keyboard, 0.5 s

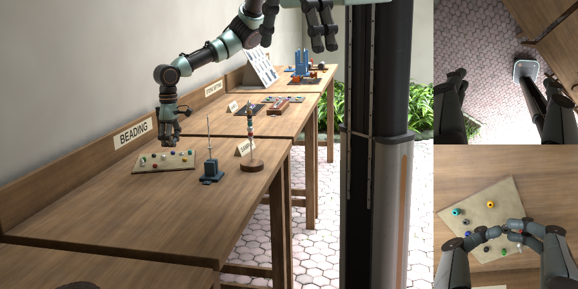R -177 431 1481, -1 100 -3, -33 -3 -94, 6, tips 0 -14 129, 12 9 130, -12 9 130. L 109 53 705, 0 100 0, -44 0 90, 126, tips 0 75 145, 12 -74 147, -12 -74 147. Base. Camera 501, -2 28 96, 100 7 0

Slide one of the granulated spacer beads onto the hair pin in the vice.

R> d53 r83 s52 i2 e20 l1 x3
